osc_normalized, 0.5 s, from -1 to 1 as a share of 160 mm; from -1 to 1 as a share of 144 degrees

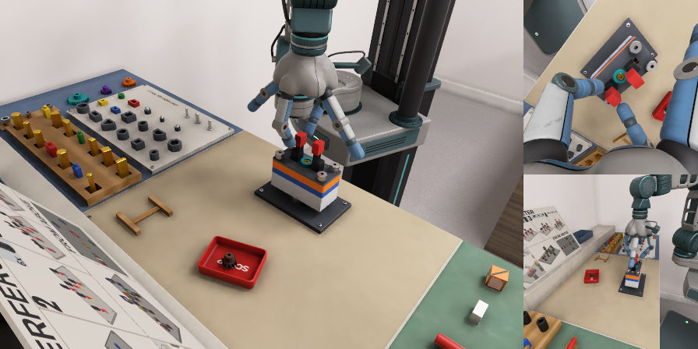R 373 299 151, 0 0 -100, 94 35 0, 34, tips 0 -26 157, 123 0 139, 0 26 158, -121 0 141. Base. Camera 740 841 537, -38 -71 -60, -89 45 3

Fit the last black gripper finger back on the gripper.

[-0.176, 0.004, 0.378, 0.000, 0.000, 0.000, 0.01, 0.000, -0.127, 0.000, 0.006, 0.000, -0.003, 0.000, 0.126, 0.000, -0.014, 0.000, -0.005, 0.000, 0.000, 0.000]
